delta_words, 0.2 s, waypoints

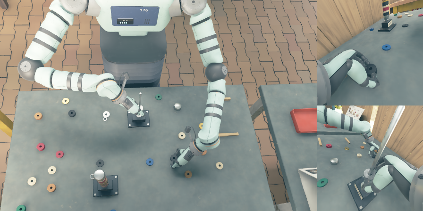R 20 1026 471, 38 88 27, 58 0 -81, 16, tips 14 19 91, 14 58 92, 5 38 53. L 174 1137 289, -42 88 20, 42 0 91, 18, tips 14 -17 90, 14 -59 91, 5 -37 63. Base. Camera 1142, 9 90 43, 100 -10 0

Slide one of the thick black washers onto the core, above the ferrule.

R down 32 tipaway 0 close 15t500504498i501493498m500500500 L right 0 close 16t501488496i502512495m500500497 B500500500
